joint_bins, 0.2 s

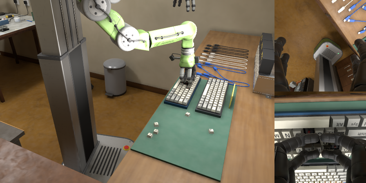R joints -37 16 13 64 141 107 107, 486 79 835, 13 -2 -99, 24 97 1, 0, tips 18 -8 128, 18 8 129, -18 10 131, -18 -9 131. L joints 39 -5 93 30 106 163 -168, 423 476 1116, 0 0 -100, 56 -83 0, 126, tips 18 74 147, 18 -74 147, -18 -74 147, -18 74 147. Torso joints 808. Base. Camera 429 -938 1378, -17 84 -52, 98 20 0

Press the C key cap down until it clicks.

128 124 135 134 122 141 121 5 128 128 129 128 129 129 128 128 128 128 128 128 128 127 129 128 128 128 128 255 128 128 128 128 128 128 128 128 128 128 128 128 128 128 128 128
